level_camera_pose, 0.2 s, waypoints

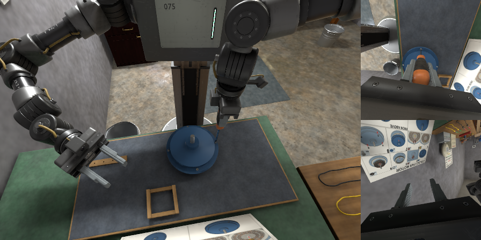R -169 397 143, 86 6 -51, 51 0 86, 46. L 112 454 329, 0 100 1, -2 1 -100, 29. Base. Camera 672, -3 81 58, 100 4 0
R458599286586506449551500586046 L528614332500600501498501400029 B500500500

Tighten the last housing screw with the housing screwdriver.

L528614332500600501498501400000
